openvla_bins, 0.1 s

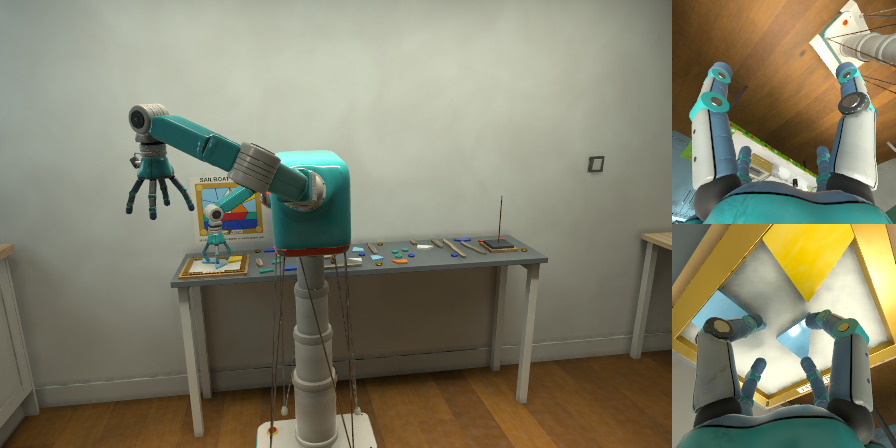R -537 156 2146, 0 96 29, 23 29 -93, 64, tips 0 -39 123, 39 0 123, 0 39 123, -40 0 123. L -429 -39 1156, 2 97 26, -13 -26 96, 126, tips 0 73 123, 73 0 123, 0 -73 123, -73 0 123. Base. Camera 738, -2 -97 -26

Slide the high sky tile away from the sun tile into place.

118 125 139 133 134 136 131 128 128 128 128 128 128 128 128 128 128 128 128 128 128 128 128 128 128 255 128 128 128 128 128 128 128 128 128 128 128 128 128 128 128
